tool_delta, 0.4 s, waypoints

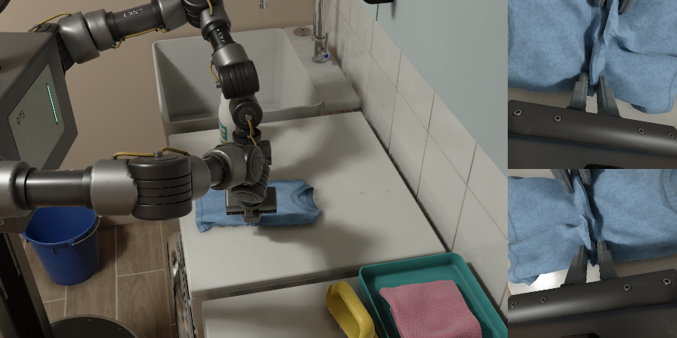R -32 976 1101, -2 88 48, 100 0 4, 17. L -36 977 1204, 2 99 -17, -100 1 -5, 15. Base. Camera 995, -2 61 80, 100 3 0

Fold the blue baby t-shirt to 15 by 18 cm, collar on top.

R498500504501500500489 L499500504499500500493 B500500500
